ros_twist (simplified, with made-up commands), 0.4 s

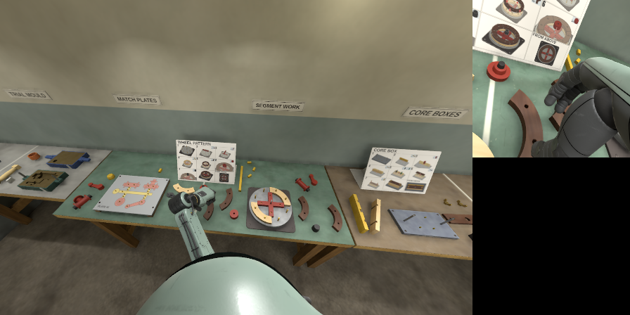R 564 94 108, 5 3 -100, 73 -69 2, 57, tips 19 18 149, 31 94 150, 8 94 150, -14 48 80. Base. Head -9 45. Camera 110 -12 896, 70 -11 -71, -15 -99 0

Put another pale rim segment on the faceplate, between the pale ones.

twist: {linear: {x: 0.057, y: 0.216, z: -0.024}, angular: {x: -0.06, y: 0.10, z: 0.21}}
gripper: {position: 0.057}
thumb: {thumb_x: 0.000, thumb_y: 0.000, thumb_z: 0.000}
index: {index_x: 0.000, index_y: 0.000, index_z: 0.000}
middle: {middle_x: 0.000, middle_y: 0.000, middle_z: 0.000}
ring: {ring_x: 0.000, ring_y: 0.000, ring_z: 0.000}
cmd_vel: {linear: {x: 0.000, y: 0.000}, angular: {z: 0.000}}
head: {pan: 0.00, tilt: 0.00}
